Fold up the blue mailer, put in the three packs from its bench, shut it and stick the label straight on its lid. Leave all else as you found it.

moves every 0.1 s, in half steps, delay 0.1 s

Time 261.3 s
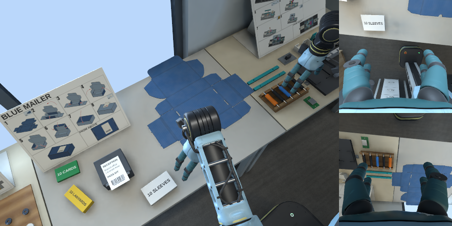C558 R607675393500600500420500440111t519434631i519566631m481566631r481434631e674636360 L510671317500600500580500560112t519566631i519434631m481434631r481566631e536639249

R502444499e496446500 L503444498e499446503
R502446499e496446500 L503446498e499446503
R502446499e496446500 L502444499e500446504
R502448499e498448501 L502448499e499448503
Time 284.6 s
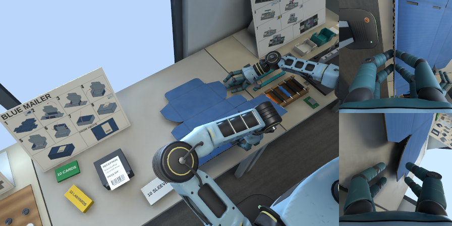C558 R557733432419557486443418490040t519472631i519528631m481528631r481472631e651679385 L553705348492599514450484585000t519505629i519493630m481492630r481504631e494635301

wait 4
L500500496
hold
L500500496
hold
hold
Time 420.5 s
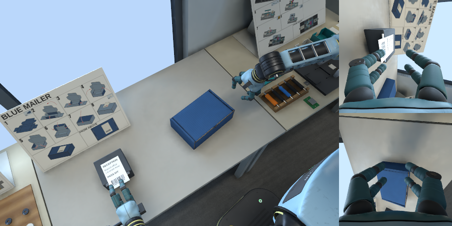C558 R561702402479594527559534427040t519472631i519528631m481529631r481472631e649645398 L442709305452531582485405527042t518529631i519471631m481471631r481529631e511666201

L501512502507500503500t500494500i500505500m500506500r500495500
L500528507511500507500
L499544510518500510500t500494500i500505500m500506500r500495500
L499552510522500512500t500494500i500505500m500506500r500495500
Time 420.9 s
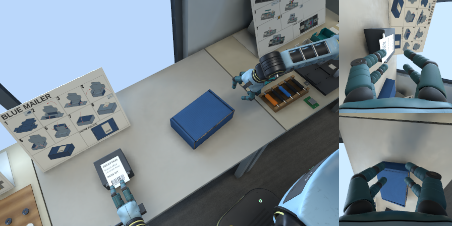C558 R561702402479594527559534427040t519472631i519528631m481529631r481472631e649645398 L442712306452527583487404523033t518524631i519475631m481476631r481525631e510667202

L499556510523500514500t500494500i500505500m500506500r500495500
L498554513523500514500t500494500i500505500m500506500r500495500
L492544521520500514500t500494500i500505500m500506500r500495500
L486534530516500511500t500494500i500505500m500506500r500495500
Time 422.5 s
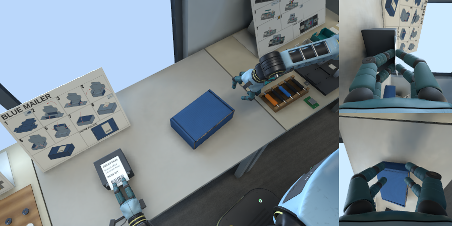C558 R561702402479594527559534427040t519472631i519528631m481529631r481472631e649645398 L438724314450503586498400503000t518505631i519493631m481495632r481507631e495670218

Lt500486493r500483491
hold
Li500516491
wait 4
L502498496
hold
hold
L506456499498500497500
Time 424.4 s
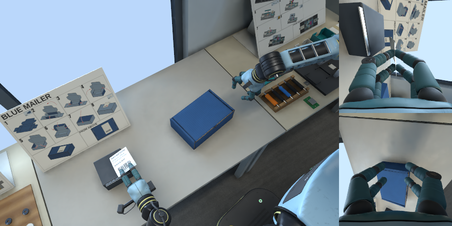C558 R561702402479594527559534427040t519472631i519528631m481529631r481472631e649645398 L448706321445520581488402516000t518504631i519493630m481496631r481507630e501665210

L609472579468490478500
L613478581472492482500
L611486585480494486500
L607492587
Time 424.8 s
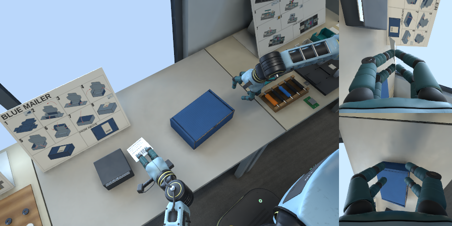C558 R561702402479594527559534427040t519472631i519528631m481529631r481472631e649645398 L466701335444542571474409532000t518504631i519493630m481496631r481507630e493667220

L605496588e453546637
L605496588
L609496586
L611498585
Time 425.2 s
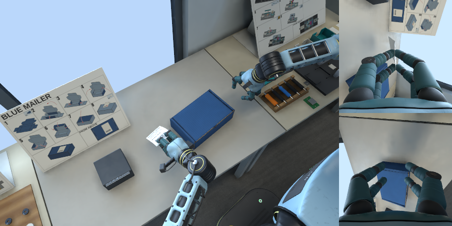C558 R561702402479594527559534427040t519472631i519528631m481529631r481472631e649645398 L483700350444547568470412536000t518504631i519493630m481496631r481507630e485675242

R485500502 L611500582
R460504508 L610502583
R431506514 L608506584499502498500
R412508517 L606510585e546512643
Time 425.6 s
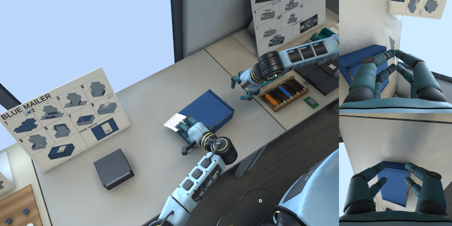C558 R559702403479594527559534427040t519472631i519528631m481529631r481472631e646645398 L501700364444547568470412536000t518504631i519493630m481496631r481507630e485682267

R399508520 L604514586496502498500e555506635
R397508519 L604516586496500498500e564504627
R397508519501498502500 L584522568e560510597
R398508521 L553532540e537512552
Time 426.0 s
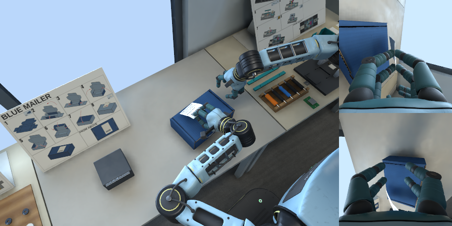C558 R544703406480594526559533427040t519472631i519528631m481529631r481472631e631645397 L518702378444549567469413538000t518504631i519493630m481496631r481507630e493684290

R396510514 L527540509e517518516
R394514504 L514544489
R400524486 L514542480
R410534468 L514540480
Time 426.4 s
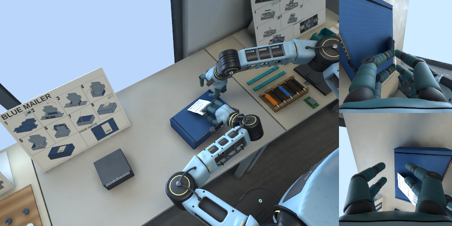C558 R529705409480594526560533427040t519472631i519528631m481529631r481472631e614648393 L525707383444549567469413538000t518504631i519493630m481496631r481507630e498686297

R424538457 L514536484499502498500
R440536455 L512532488
R457526465 L508522490
R477514479
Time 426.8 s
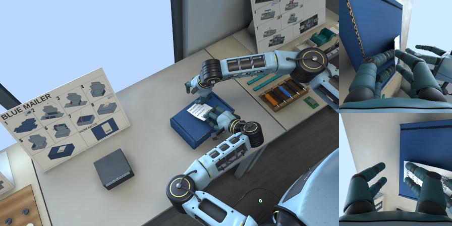C558 R514710405479594526560533427040t519472631i519528631m481529631r481472631e601653386 L527714381445550567468413538000t518504631i519493630m481496631r481507630e499689295

hold
hold
hold
L496484505
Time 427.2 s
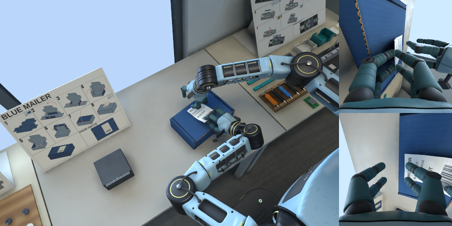C558 R510713402479594527560534427040t519472631i519528631m481529631r481472631e598654384 L528716380445550567468414539000t518504631i519493630m481496631r481507630e499690295

L490472511
L487458517
L485454518
L489460513501506502500
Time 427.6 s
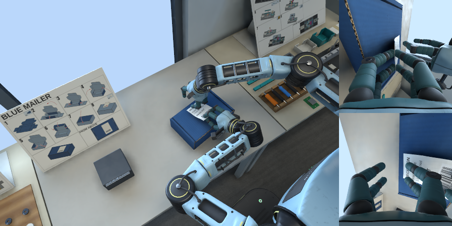C558 R510713402479594527560534427040t519472631i519528631m481529631r481472631e598654384 L526713381445550567468414539000t518504631i519493630m481496631r481507630e498688295

L493474504501510502500t500488493i500519489m500519489
L500498493501510502500
L508518486
L515532482
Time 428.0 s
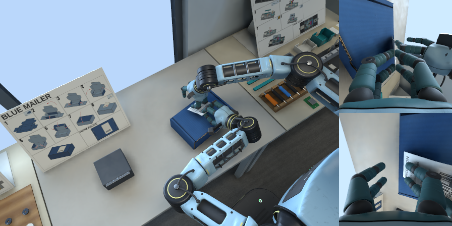C558 R510713402479594527560534427040t519472631i519528631m481529631r481472631e598654384 L525708383448550569470413540000t518504631i519493630m481496631r481507630e497686295

L516536481
L513534483
L509528488
L505518492
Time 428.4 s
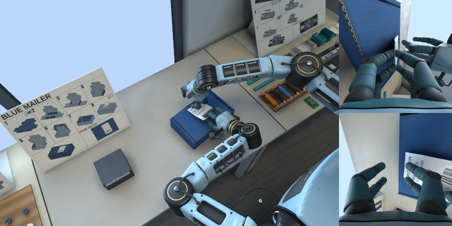C558 R510713402479594527560534427040t519472631i519528631m481529631r481472631e598654384 L527714380448550570471413540000t518504631i519493630m481496631r481507630e497689293

hold
hold
L502500499
hold
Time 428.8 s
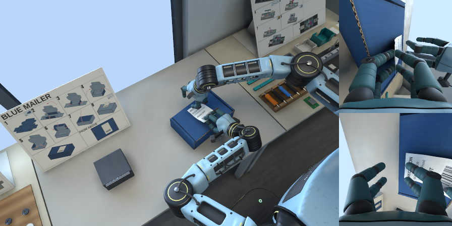C558 R510713402479594527560534427040t519472631i519528631m481529631r481472631e598654384 L527716379448550570471413540000t518504631i519493630m481496631r481507630e497690293

hold
hold
Lt500488494
R501498497
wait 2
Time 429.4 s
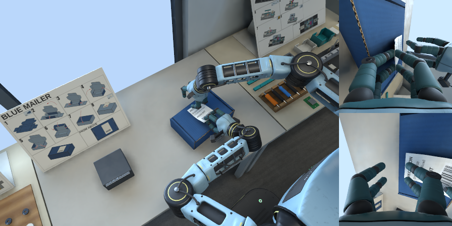C558 R510713402479594527560534427040t519472631i519528631m481529631r481472631e598654384 L527716379448550570471413540000t518504631i519493630m481496631r481507630e497690293

hold
R502516499
R502532499
R502544499
R503544498
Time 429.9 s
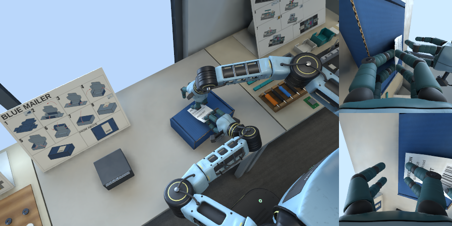C558 R510714401479594527560534427040t519472631i519528631m481529631r481472631e598655384 L527716379448550570471413540000t518504631i519493630m481496631r481507630e497690293

R502530496
hold
Ri500503501
Ri500505501m500504502
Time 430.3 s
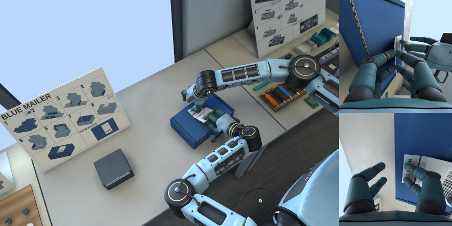C558 R510719401479594526560534427037t519472631i519525630m481525630r481472631e598657384 L527716379448550570471413540000t519504631i519494630m481495631r481506630e497690293

Ri500506502m500505502
Ri500507502m500506502
Ri500508502 L503498498t500494497i500509495m500510495r500492496
Ri500509502m500507503 L503498498501500497500t500499500i500499500m500500501r500501500
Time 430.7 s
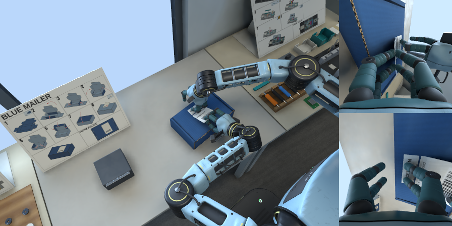C558 R510719401479594526560534427036t519472631i519524630m481525630r481472631e597657384 L527716379448550570471413540000t519505631i519494630m481495631r481506630e497690293

Rm500508503 L505498497t500502500i500498500m500498500r500502500
Ri500510502m500509503 L505498497499498498500t500504500i500496500m500496500r500504500
Ri500511502 Lt500512500i500490500m500489499r500510500
Rm500510503 L505498497499496498500t500511500i500489500m500489498r500508500
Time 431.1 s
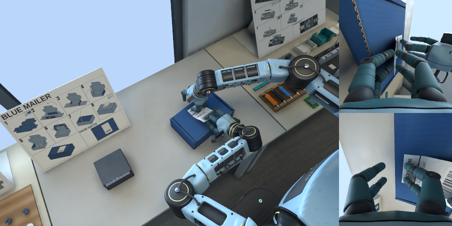C558 R510719401479594526560534427037t519472631i519525630m481525630r481472631e597657384 L528716379448550569470413540000t519507631i519490630m481492632r481508630e497690293

Ri500512502 Lt500507500i500492501m500490498
Ri500512502m500511503 L507498496499496498500i500497501m500494498
Ri500513502m500511503 Li500502501m500498498
Rm500512503 L509498495499496498500i500502500m500500498r500501501
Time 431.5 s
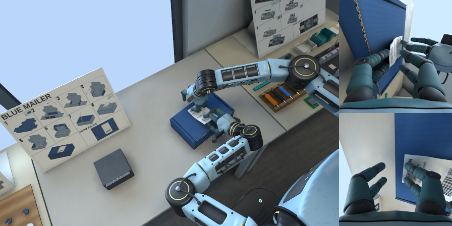C558 R510719401479594526560533427038t519472631i519526631m481526631r481472631e598657384 L528716379447551568469414540020t519517631i519481631m481478631r481516630e498690294

Ri500513502 L511498491m500502498
Ri500514502 L517498485496498498500m500503498
Rm500512502 L521496480494500494500
Rm500512502 L525496475491502494500m500504499
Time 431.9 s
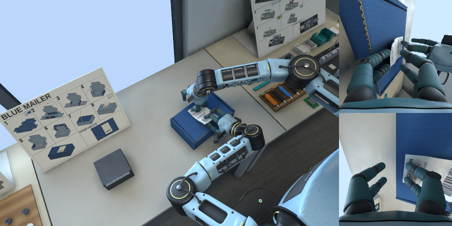C558 R510719401479594526560533427041t519472631i519529631m481528632r481472631e598657384 L529716378445551566468414540018t519517631i519483631m481479630r481517631e498691295

L524496474490502492500
L525496473490502492500m500504499
Ri500506501m500507501 L527492472489502490500
Ri500504501m500505501 L527488474485502488500
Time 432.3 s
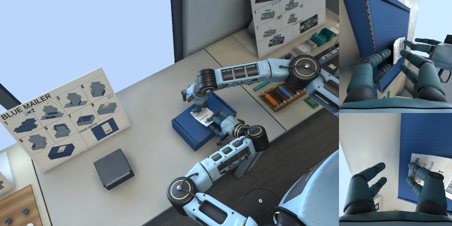C558 R510718400480595525560532427047t519472631i519535632m481533632r481472631e597657384 L531716374447556563464417544018t519517631i519483631m481482631r481517631e499691295

Ri500502501m500503500 L521488480485502488500m500501500
Ri500502501 L509494492489500490500m500499501
Ri500501501m500503500
Ri500501501m500503501
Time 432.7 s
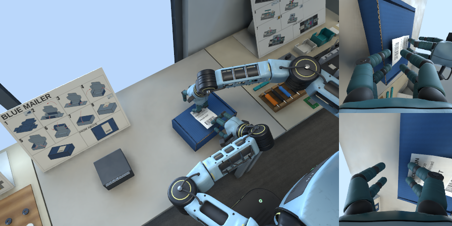C558 R510718400480595525560532427045t519472631i519533631m481532631r481472631e597657384 L535714370451564560460423549018t519517631i519483631m481483631r481517631e499691295

Ri500500501m500502501
R497520507i500499501m500502501
Rm500501501
Ri500498502
